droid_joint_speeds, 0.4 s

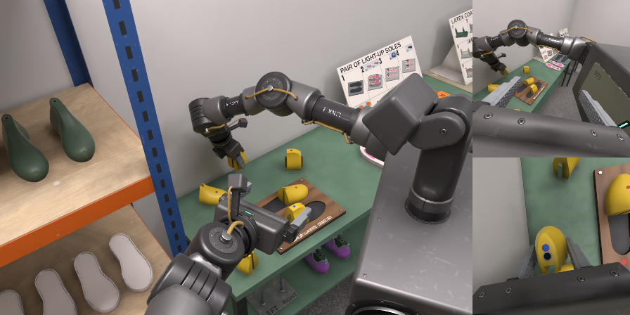R joints 98 19 -138 48 -78 22 51, 622 -442 108, -15 -34 -93, -91 42 -1, 53. L joints 137 51 -114 144 0 14 -69, 297 42 475, -10 -94 -33, -99 14 -9, 110. Torso joints 780. Base. Camera 97 551 1019, 36 -69 -62, -91 -41 -8

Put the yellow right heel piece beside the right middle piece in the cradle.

[0.06, 0.02, 0.02, 0.05, -0.05, -0.01, -0.01, 0.63, 0.00, 0.00, 0.00, 0.00, 0.00, 0.00, 0.00, 0.00, 0.000, 0.000, 0.000, 0.000]
